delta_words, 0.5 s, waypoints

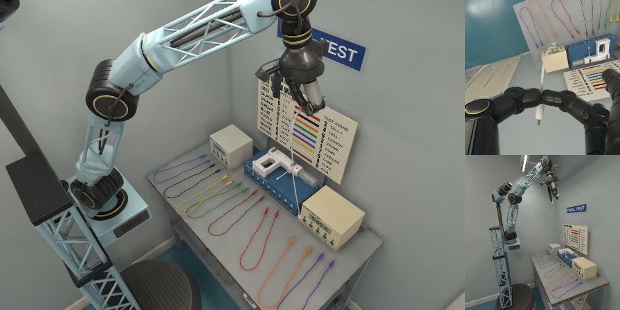R 157 462 644, 20 98 7, -34 0 94, 0, tips 0 -13 158, 30 95 176, 0 8 160, -30 94 176. Camera 1326, -3 69 72, 100 4 0

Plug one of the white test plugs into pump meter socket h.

R right 0t500507495i500500500m500487492r500501500
